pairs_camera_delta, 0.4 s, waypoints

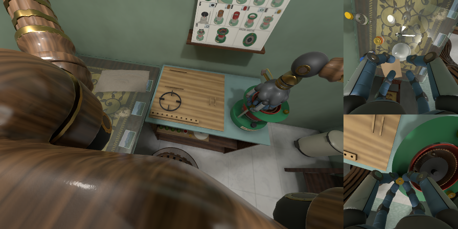R 463 -50 645, 0 42 91, 80 54 -25, 21, tips 0 -23 179, 19 1 179, 3 18 179, -22 2 180. L -694 -7 384, -1 42 91, 69 -66 31, 50, tips 0 35 179, 35 0 178, 0 -34 179, -35 0 179. Base. Camera 1556, 0 -42 -91

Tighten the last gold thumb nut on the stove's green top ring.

R: position x=-2 y=+0 z=-3 rotation rx=-0.1 ry=-17.7 rz=-38.1 grip=+6 thumb thumb_x=+0 thumb_y=-2 thumb_z=-1 index index_x=+2 index_y=+0 index_z=-1 middle middle_x=+0 middle_y=+2 middle_z=-1 ring ring_x=-3 ring_y=+0 ring_z=-1 | L: position x=-1 y=+1 z=+0 rotation rx=+0.0 ry=+0.1 rz=+0.0 grip=+1 thumb thumb_x=+0 thumb_y=+0 thumb_z=+0 index index_x=+0 index_y=+0 index_z=+0 middle middle_x=+0 middle_y=+0 middle_z=+0 ring ring_x=+1 ring_y=+0 ring_z=+0 | base forward=+0 left=+0 turn_left=+0.0
